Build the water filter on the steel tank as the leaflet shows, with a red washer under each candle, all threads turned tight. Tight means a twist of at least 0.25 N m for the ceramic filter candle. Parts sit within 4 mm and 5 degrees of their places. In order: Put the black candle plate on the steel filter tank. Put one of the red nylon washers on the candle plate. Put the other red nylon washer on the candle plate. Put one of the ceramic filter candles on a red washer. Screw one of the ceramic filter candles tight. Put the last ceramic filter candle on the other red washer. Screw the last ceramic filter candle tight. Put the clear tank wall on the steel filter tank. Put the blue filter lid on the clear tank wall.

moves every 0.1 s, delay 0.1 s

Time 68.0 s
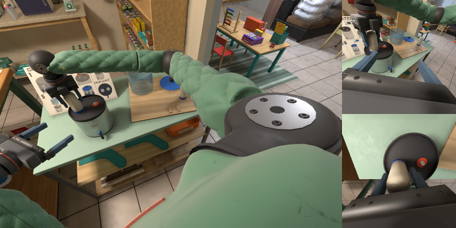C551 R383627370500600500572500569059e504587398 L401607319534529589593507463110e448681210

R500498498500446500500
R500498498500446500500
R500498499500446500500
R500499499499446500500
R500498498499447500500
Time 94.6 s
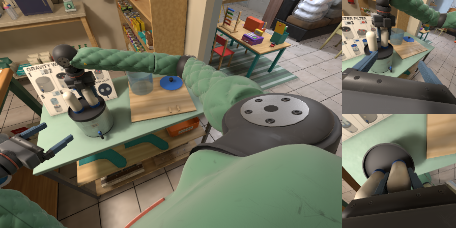C551 R399626380500600500599500516047e521595399 L401607318534529589593507463110e447681210

R499501497500556500500
R499501498500557500500
R499501498500555500500
R500501498500552500500
R500501498500535500500
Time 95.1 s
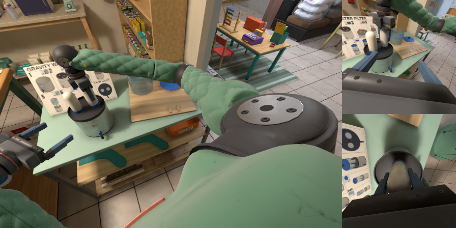C551 R399626380500600500564500423047e520604396 L401607319534529589593507463110e447681211

R500501498500518500513
hold
hold
hold
hold
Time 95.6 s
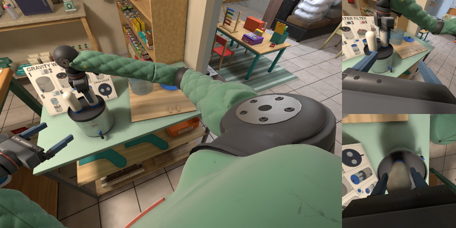C551 R399627380500600500543500410060e519607394 L401607319534529589593507463110e448681210

hold
R500497498500477500500
R500496498500454500500
R500496499500446500500
R501498499500445500500
R500498499500444501500
